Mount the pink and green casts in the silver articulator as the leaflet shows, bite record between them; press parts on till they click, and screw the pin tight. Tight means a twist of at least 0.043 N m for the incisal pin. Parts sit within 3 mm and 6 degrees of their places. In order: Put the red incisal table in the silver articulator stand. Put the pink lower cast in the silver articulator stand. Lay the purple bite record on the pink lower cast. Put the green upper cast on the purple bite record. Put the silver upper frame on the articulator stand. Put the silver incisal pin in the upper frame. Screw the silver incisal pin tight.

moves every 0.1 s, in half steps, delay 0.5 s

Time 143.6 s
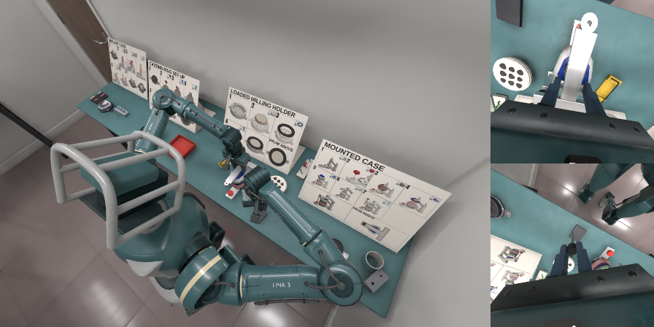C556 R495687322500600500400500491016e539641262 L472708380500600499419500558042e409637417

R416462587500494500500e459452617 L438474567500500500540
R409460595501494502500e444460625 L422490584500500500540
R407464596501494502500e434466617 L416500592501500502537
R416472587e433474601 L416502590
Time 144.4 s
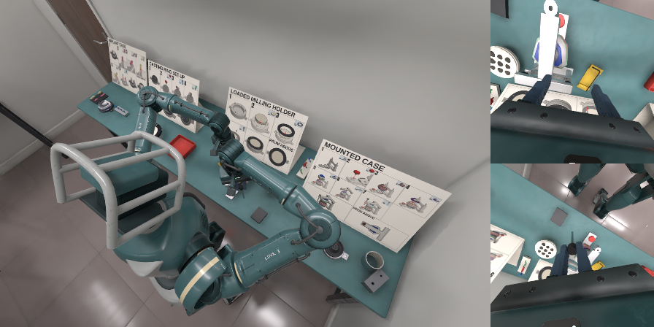C556 R475678342500600499401500487016e530630292 L460699392500600499419501558082e390635420

L472502530
R500502500 L486500516
L495500507
hold
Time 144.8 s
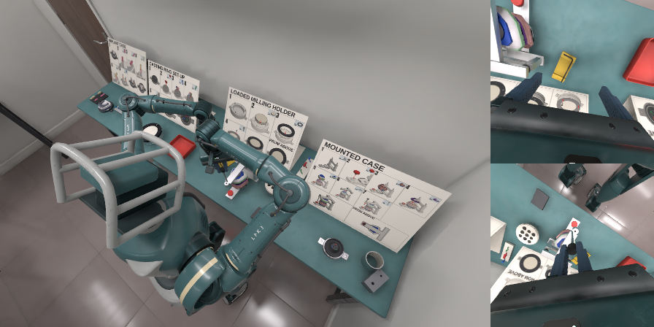C556 R461674357500600499401500484016e517626310 L444699408500600499419500558110e369641420

L500500500
hold
hold
R504508498499500498500
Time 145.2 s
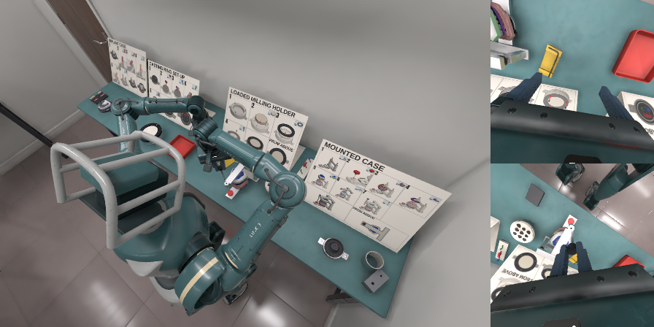C556 R458676360500600500401500484016e515626311 L436699417499600499419500558110e361644419

R504518496
R504520494
R502518495
R501518497
R500516500
R500514500
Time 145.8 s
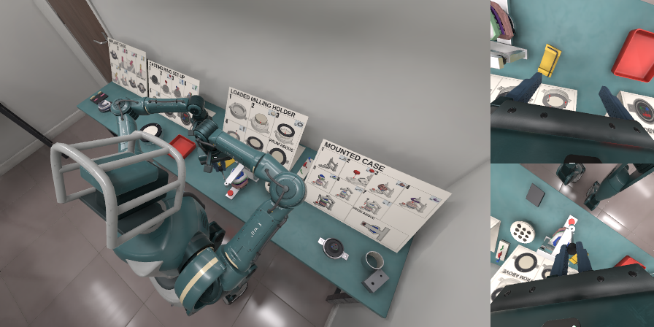C556 R458677359500600500401500484016e516626311 L436699417499600499419500558110e361644419

R500512500
hold
hold
hold
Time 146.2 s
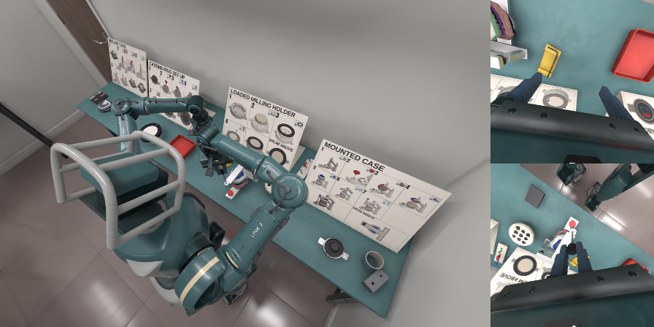C556 R459681359500600500401500484016e517628311 L436699417499600499419500558110e361644419

R500512500
R500524500
R500536500
R502542499
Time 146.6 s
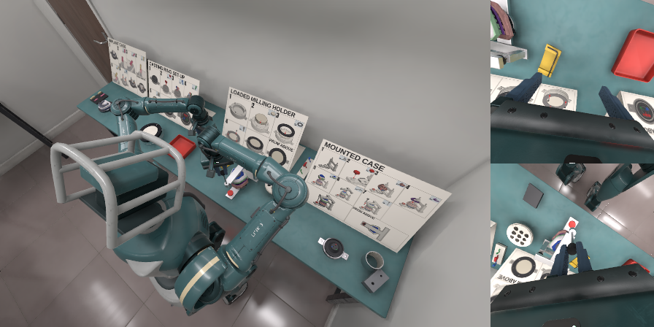C556 R459683359500600500401500484016e517629312 L436699417499600499419500558110e361644419

R502546499
R502548499501500497500
R502546499
R500542500
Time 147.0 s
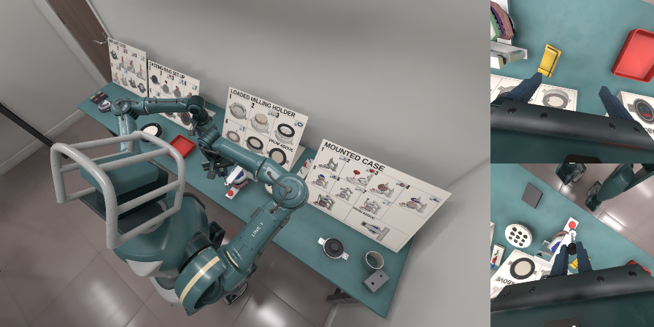C556 R459686359500600500401500484016e517631312 L436699417499600499419500558110e361644419

R500532500
R500522500e499504503
R502514499
R502510499
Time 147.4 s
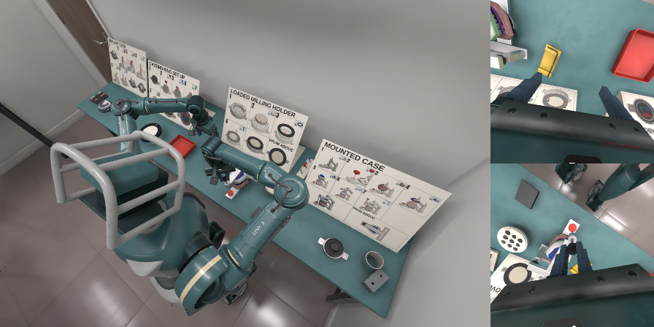C556 R459695359500600500401500484016e518635313 L436699417499600499419500558110e361644419

hold
hold
R500506500500522500500
R501506502500548500500
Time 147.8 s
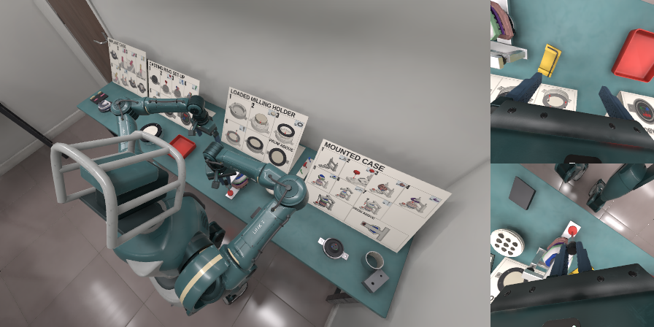C556 R459702359501600500401501484016e518638315 L436699417499600499419500558110e361644419

R501506502500576500500
R503504501501598502500e494478496
R503504501501608502500
R503504501501610502500
R503502501500610500500
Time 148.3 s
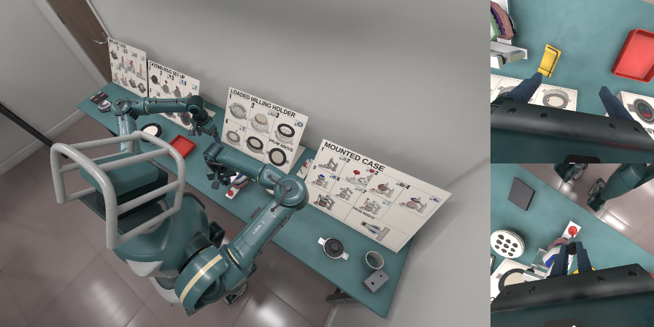C556 R459703359501600501401501490016e518638315 L436699417499600499419500558110e361644419

R503502501501610502500e491474496
R503502501503610501500
R503500501502612499500
R504500503502612499500
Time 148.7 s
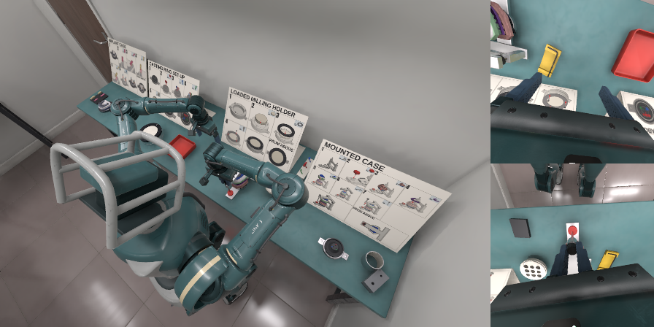C556 R459703359501600500414500551016e517634314 L436699417499600499419500558110e361644419

R503500501503610501500e484468495
R503500501503610501500
R503500501503610501500
R503500501502610499500e477464494
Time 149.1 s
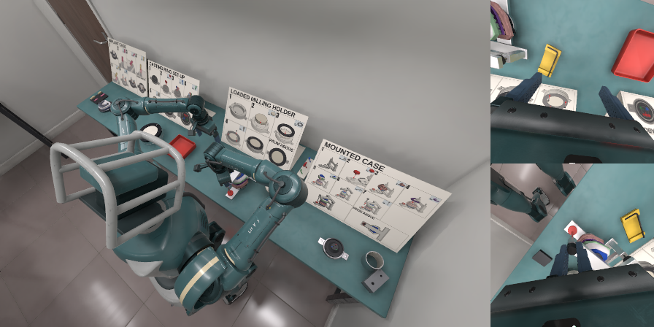C556 R459703358500600500476500597016e516629313 L436699417499600499419500558110e361644419

R503500501502610499500
R503500501503610501500
R503498501503608501500e470462493
R503498501502608499500
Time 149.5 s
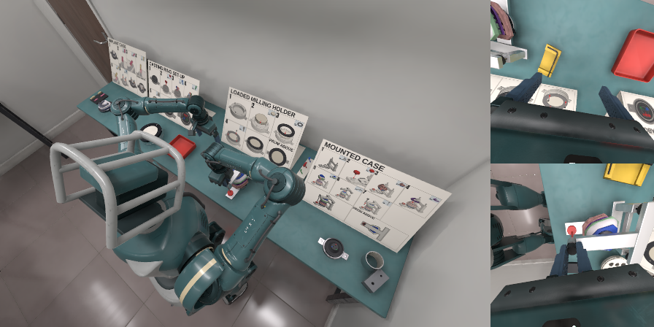C556 R459703358500600500554500584016e513623312 L436699417499600499419500558110e361644419

R501498502502610499500
R501498502503610501500
R500498500503610501500
R500498500503608501500e451460491
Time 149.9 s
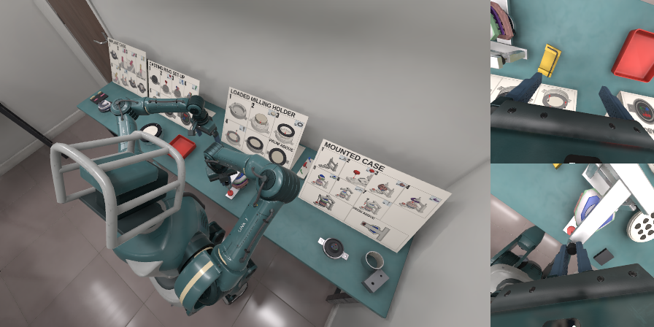C556 R459703358500600500598500520016e508617311 L436699417499600499419500558110e361644419

R501498502503608501500
R501498502503608501500
R499496503503606501500
R499496503503586501500
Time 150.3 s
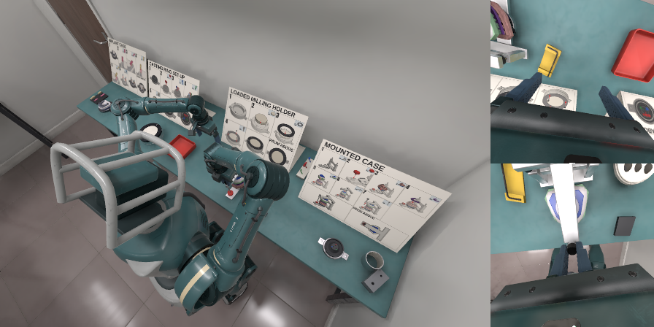C556 R459703358501600500582500443016e501609310 L436699417499600499419500558110e361644419

R499498503503562501500
R501498502502534499500
hold
hold
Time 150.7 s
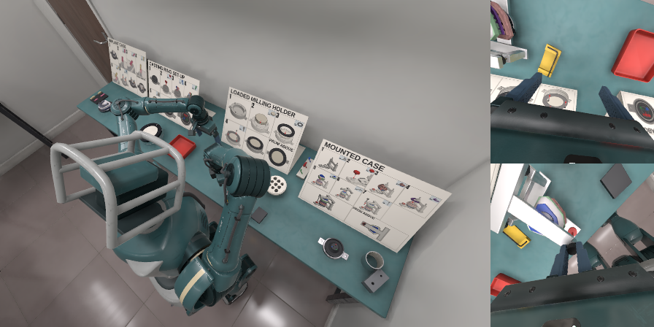C556 R459703358501600500517500401016e490602309 L436699417499600499419500558110e361644419

hold
R500498500503498501515
R500498500503500501510
R500500500500500500500
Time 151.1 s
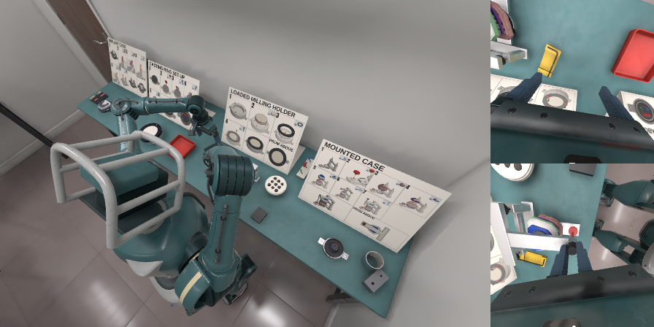C556 R459703358501600500469500405016e483599308 L436699417499600499419500558110e361644419

hold
R500502500500488500500
R501500497500468500500
R501500497500442500500
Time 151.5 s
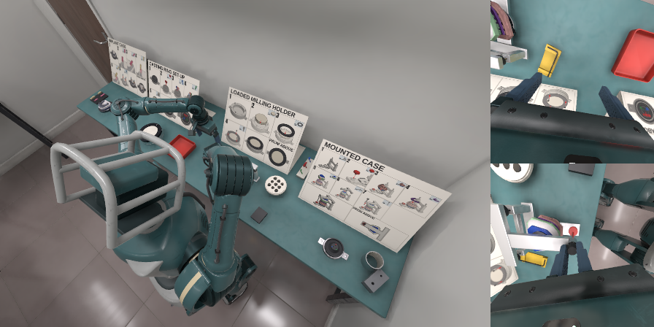C556 R459703359501600500469500405020e483599308 L436699417499600499419500558110e361644419

R500500500497414499500
R500502500497398499500
R500502500497396499500
R502500499497396499500
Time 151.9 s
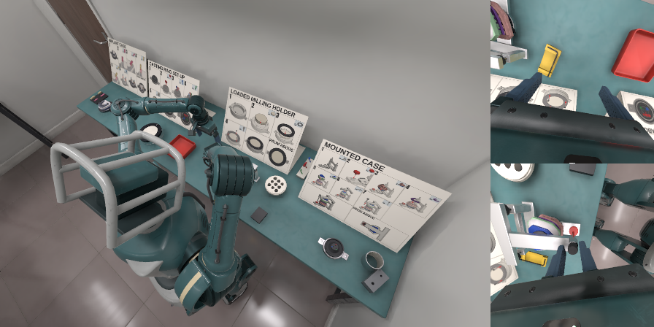C556 R459703359501600500472500404026e484599308 L436699417499600499419500558110e361644419

R500500500497396499500
R500502500500394500500
R499502498498394501500
R501500497497394499500
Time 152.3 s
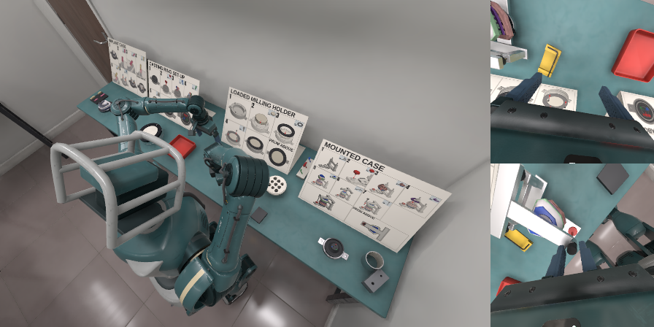C556 R459703358500600500528500404026e493603309 L436699417499600499419500558110e361644419

R500500500497396499500
R500502500498394501500e523530506
R500502500498394501500
R500500500500394500500
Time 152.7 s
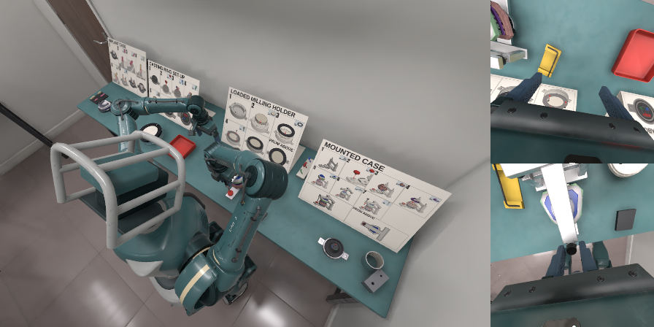C556 R459703359500600499587499451026e502611311 L436699417499600499419500558110e361644419

R500500500499394498500
R499500498497394499500
R499502498497394499500
R500502500498394501500e513524503
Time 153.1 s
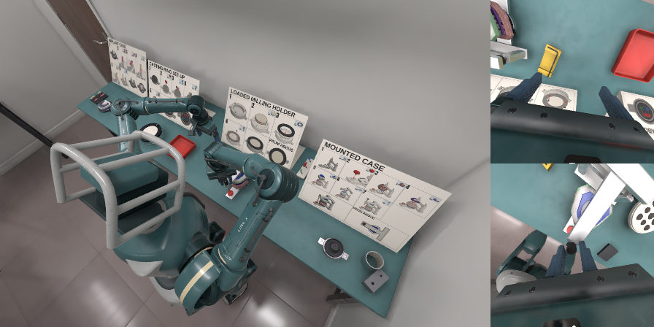C556 R459703358501600498599500517026e508618312 L436699417499600499419500558110e361644419

R500500500498394501500
R500500500497394499500
R500500500497394499500
R500500500498394501500
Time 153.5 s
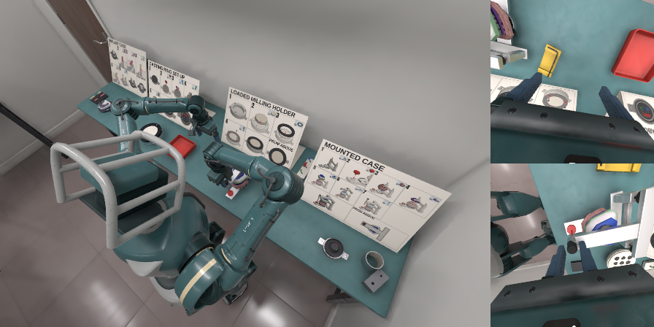C556 R459703358502600498558500582026e512625314 L436699417499600499419500558110e361644419

R500500500498394501500e508522503
R500502500498406501500
R500502500497426499500
R500500500500452500483
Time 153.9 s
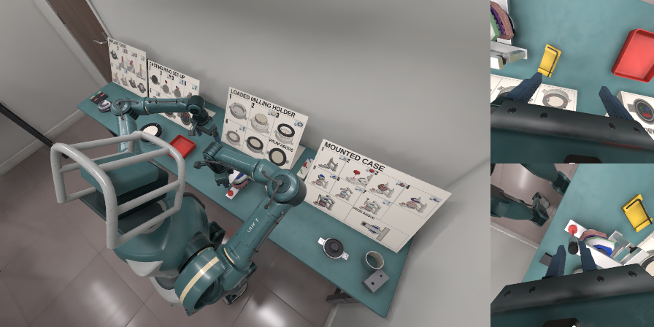C556 R459703358502600499484501599026e515630314 L436699417499600499419500558110e361644419

R500500500500478500500
R500500500
hold
hold
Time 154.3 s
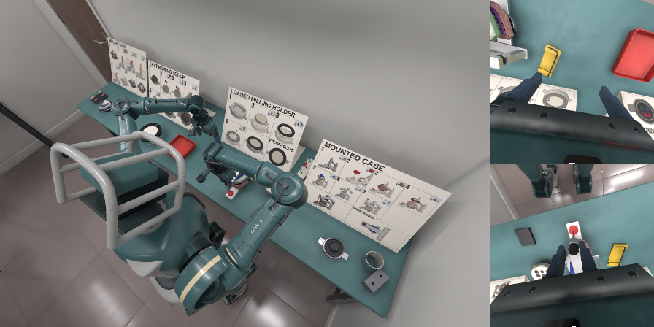C556 R459703358502600500415502553026e517635315 L436699417499600499419500558110e361644419

hold
R503500501500512500500
R503500501500532500500
R503500501502560499500e493482499
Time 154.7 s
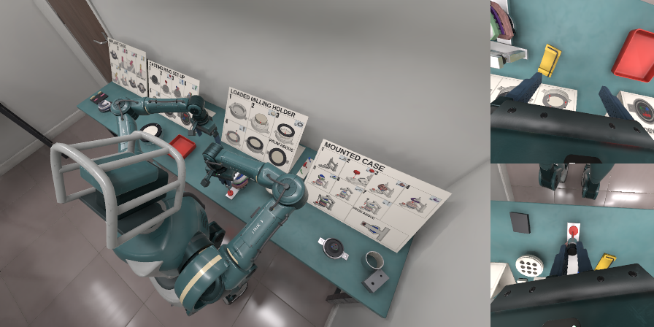C556 R459703358502600500406502533017e518637315 L436699417499600499419500558110e361644419

R503500501502586499500
R503500501502600499500
R503500501502604499500
R503500501502606499500e487468496
R503500501502606499500
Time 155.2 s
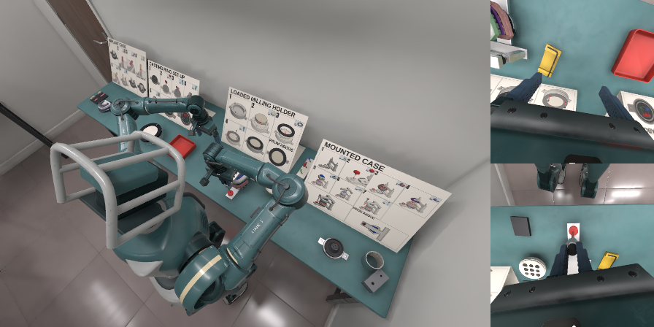C556 R459703358502600500410502543016e518636315 L436699417499600499419500558110e361644419

R503500501501606497500
R503500501502606499500
R502498499502606499500
R502498499502604499500e483468493
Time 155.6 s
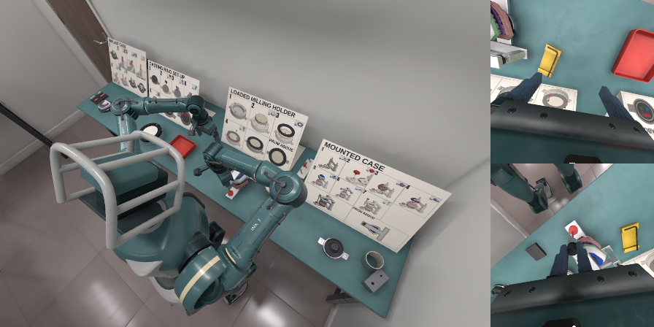C556 R459703358502600499457502590016e516632314 L436699417499600499419500558110e361644419

R502498499502606499500
R502498499502606499500
R500498500502608499500
R500498500502606499500e472462494
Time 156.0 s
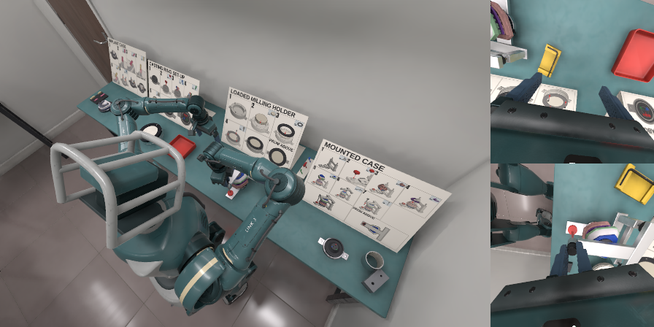C556 R459703358501600498532502595016e513626314 L436699417499600499419500558110e361644419

R501498502504604498500
R501498502504606498500
R501498502502604499500
R500496500502606499500
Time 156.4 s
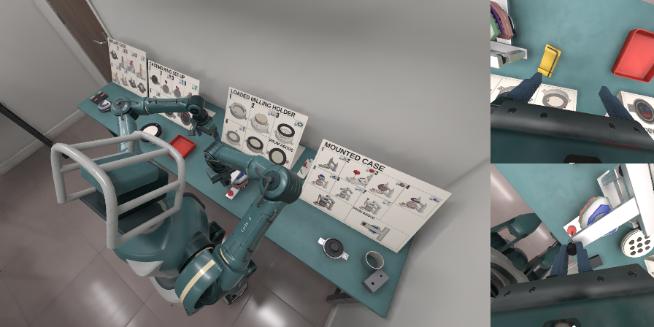C556 R459703358500600498589501546016e510621312 L436699417499600499419500558110e361644419

R500496500502604499500
R501498502503606501500e453460492
R501498502503606501500
R501498502504604500500
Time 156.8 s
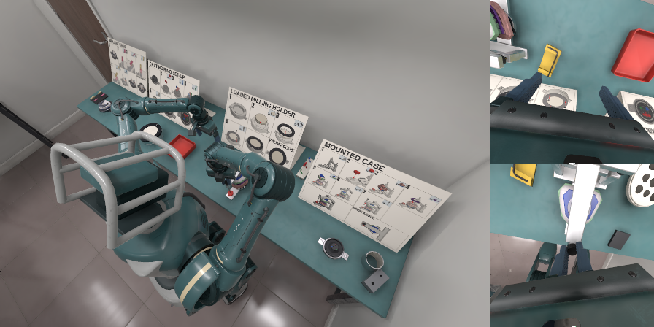C556 R459703358500600498596499471016e504613311 L436699417499600499419500558110e361644419

R501498502504594498500
R501496502502572499500
R501496502503546501500
hold
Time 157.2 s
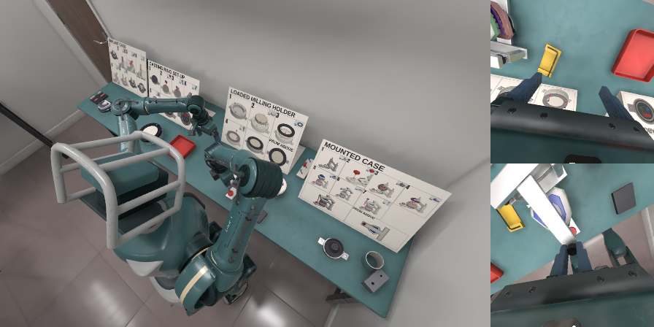C556 R459703358500600499548499412016e496606310 L436699417499600499419500558110e361644419

R501498502502504499500
hold
hold
R501498502502500499514
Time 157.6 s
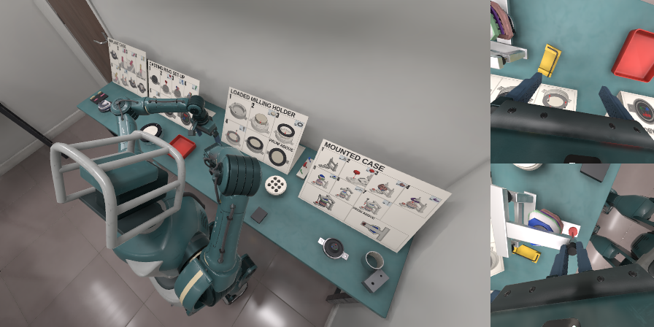C556 R459703358501600499483499401016e487600309 L436699417499600499419500558110e361644419

R501498502502500499510
hold
hold
R499500498500488500500
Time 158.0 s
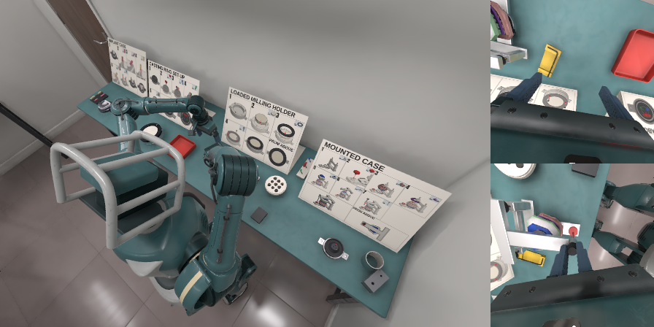C556 R459703358501600500474500403016e485599308 L436699417499600499419500558110e361644419

R499500498500468500500
R500502500498440501500
R500502500497416499500
R500502500499400498500
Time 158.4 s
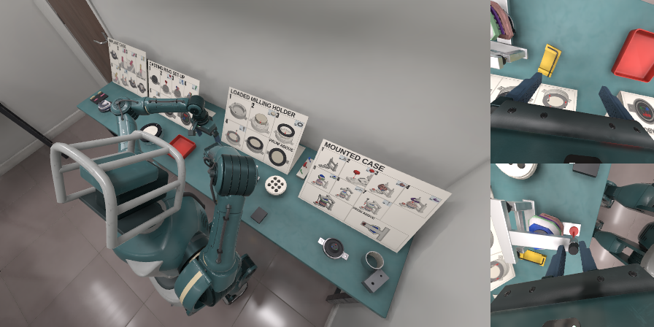C556 R459703359501600500474500403026e485599308 L436699417499600499419500558110e361644419

R499500498499396498500
R499500498498394501500
R500502500498396501500
R500502500499396498500
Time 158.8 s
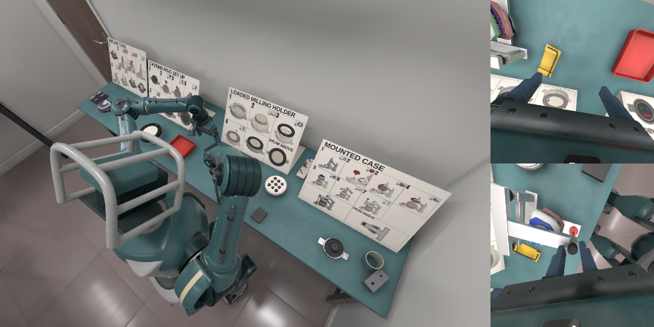C556 R459703358501600500490500401026e489601309 L436699417499600499419500558110e361644419

R500500500499394498500
R500500500500394500500
R500502500498396501500
R499502498497396499500
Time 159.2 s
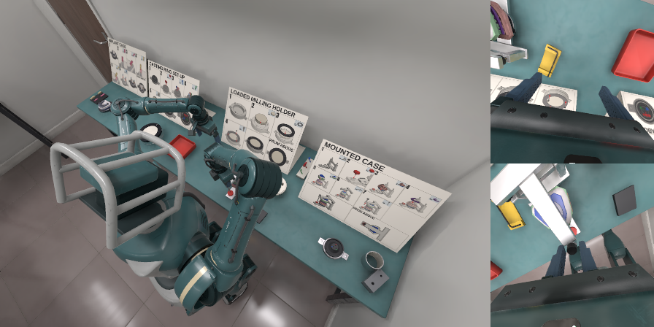C556 R459703358500600500566500425026e499608310 L436699417499600499419500558110e361644419

R500500500500396500500
R500500500500394500500e520528503
R499502498498396501500
R499502498497396499500
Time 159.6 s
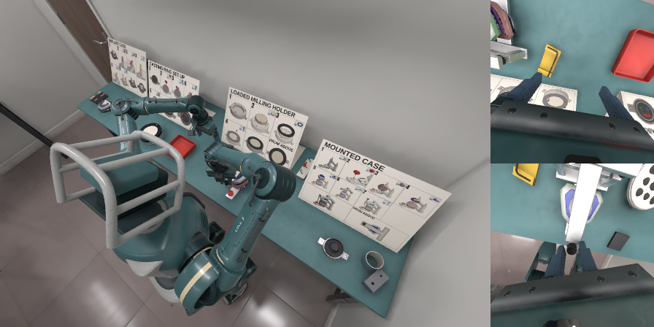C556 R459703359500600499600500493026e507615311 L436699417499600499419500558110e361644419

R500500500499396498500
R500500500500394500500
R500500500498394501500e511526504
R500500500498396501500
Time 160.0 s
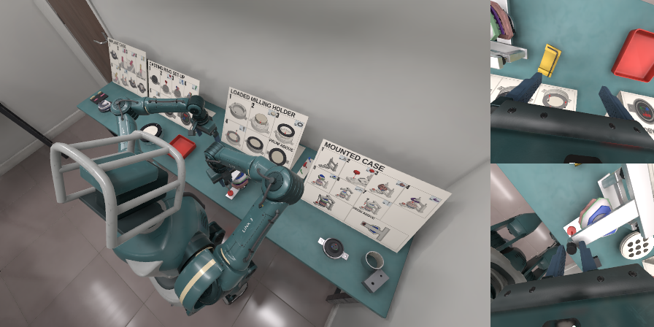C556 R459703358500600499576501564026e512623313 L436699417499600499419500558110e361644419

R500500500499396498500
R499502498500394500500e506520504
R500502500498394501500
R500500500497406499500
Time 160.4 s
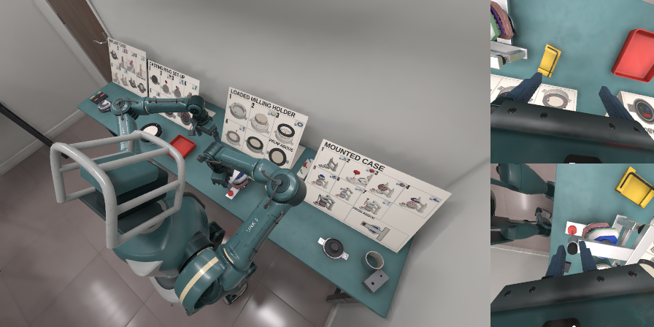C556 R459703358501600499519501598026e515629314 L436699417499600499419500558110e361644419

R500500500499426498500
R500500500500454500483
R500500500500478500500
hold
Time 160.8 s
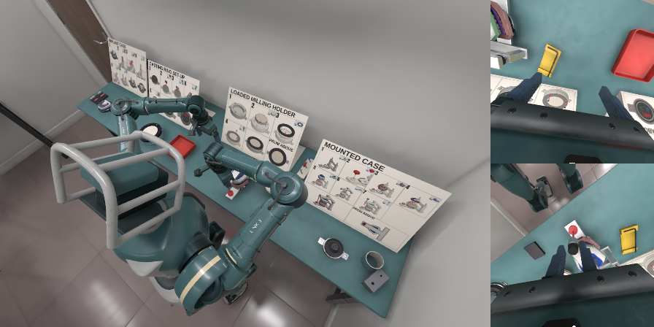C556 R459703358501600499437502578026e517634314 L436699417499600499419500558110e361644419

hold
hold
R500500500500502500493
R500500500500512500500
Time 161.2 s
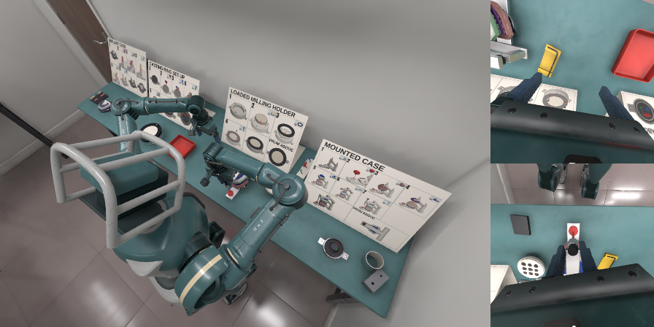C556 R459703358502600499406502534024e518637315 L436699417499600499419500558110e361644419

R500500500500532500500
R500500500500558500500
R502500499500584500500e494478496
R502500499502598499500
R500500500502606499500
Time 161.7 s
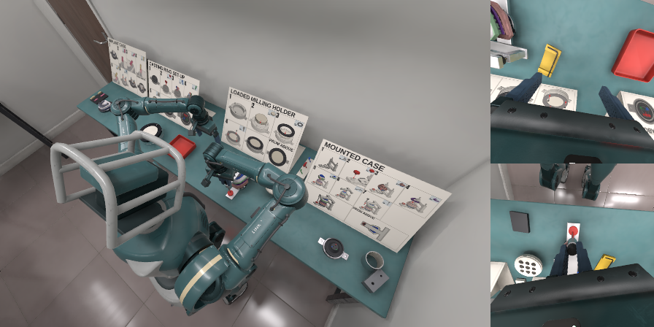C556 R459703358502600499405502532016e518637315 L436699417499600499419500558110e361644419

R501500502502606499500
R501500502502604499500e489472496
R503500501502604499500
R502500499502604499500
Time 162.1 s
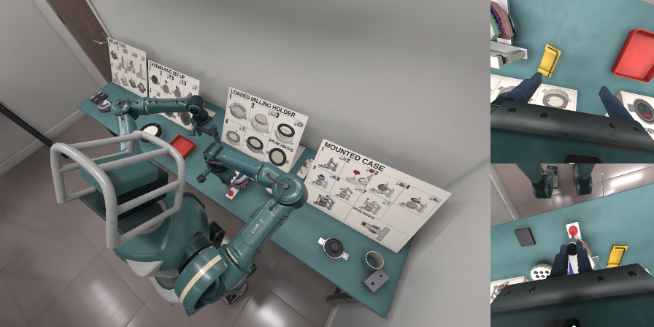C556 R459703358501600499425502566016e517635315 L436699417499600499419500558110e361644419

R502500499502606499500e487470493
R501500502502606499500
R501498502502606499500
R501498502502606499500e481466494
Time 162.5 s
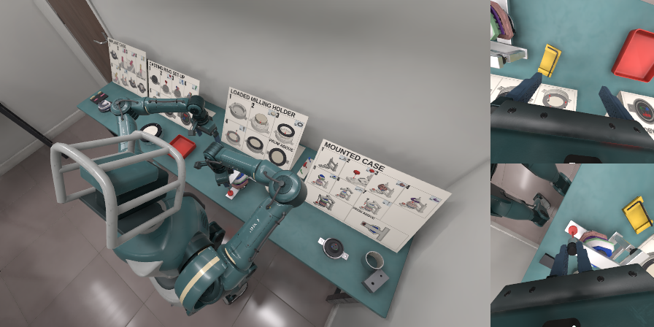C556 R459703358501600498492502600016e515630314 L436699417499600499419500558110e361644419

R500498500503606501500
R500498500503604501500
R500498500502604499500e472464494
R501498502502606499500
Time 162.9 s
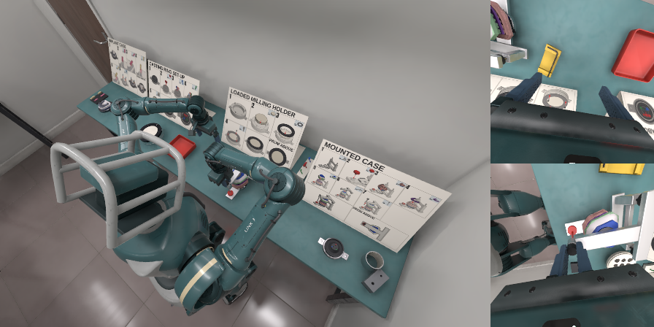C556 R459703358500600498563501577016e513624313 L436699417499600499419500558110e361644419

R501498502502604499500
R501498502502604499500
R501498502503604501500e460460491
R501496502503604501500
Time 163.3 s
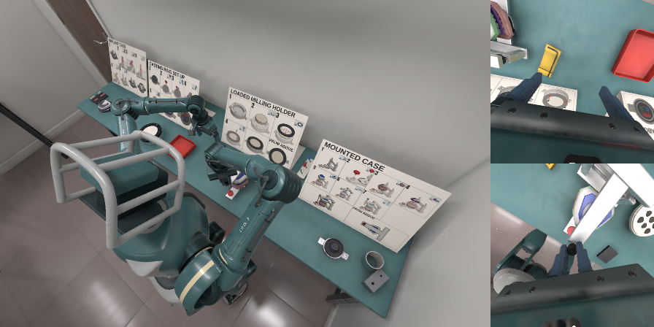C556 R459703358500600499599501511016e509618312 L436699417499600499419500558110e361644419

R500496500503606501500
R501498502502604499500
R501498502502594499500
R501498502502572499500
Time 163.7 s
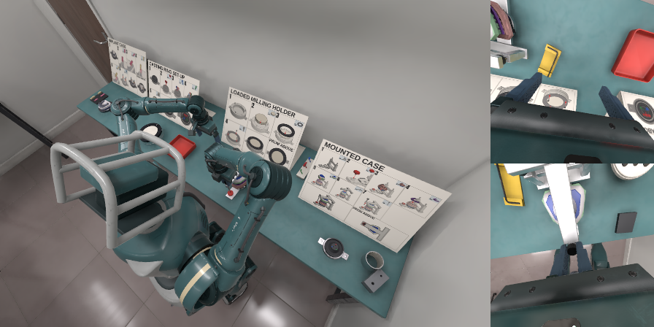C556 R459704358500600499579500438016e502611311 L436699417499600499419500558110e361644419

R501498502503546501500
hold
hold
R501498502502500499500
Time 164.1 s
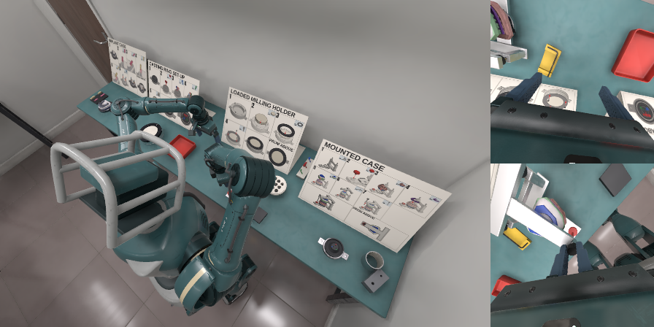C556 R459704358500600500514500401016e493603309 L436699417499600499419500558110e361644419

hold
hold
R501498502502498499514
R501498502502498499510
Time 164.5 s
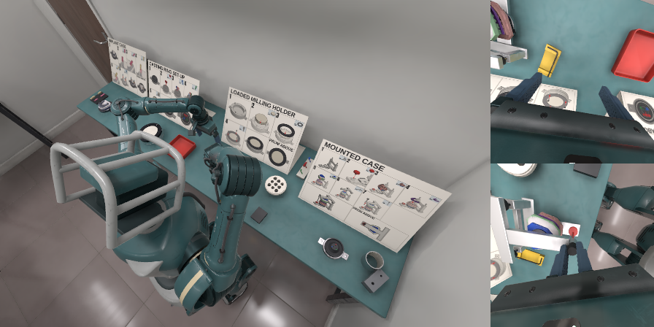C556 R459704358500600500477500403016e487600309 L436699417499600499419500558110e361644419

hold
R499500498500500500500
R499500498500488500500
R500500500500468500500
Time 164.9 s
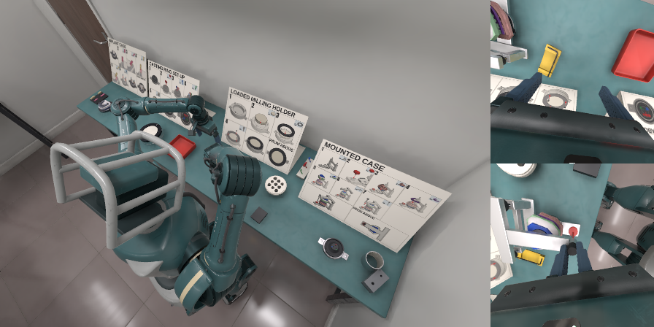C556 R459704358501600500476500403016e487600309 L436699417499600499419500558110e361644419

R500502500497442499500
R500502500497416499500
R501502497497400499500
R501500497500394500500
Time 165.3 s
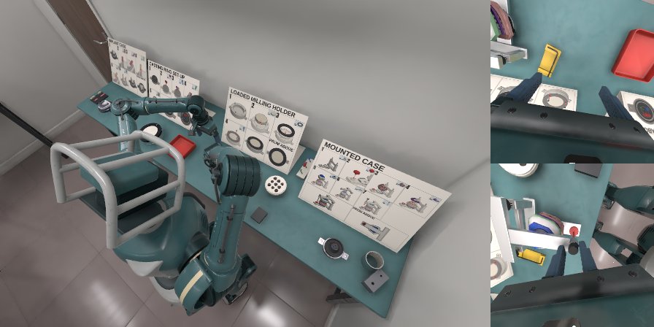C556 R459703359501600500477501403026e487600309 L436699417499600499419500558110e361644419

R500500500500396500500
R500500500497396499500
R500502500497396499500
R499502498499394498500
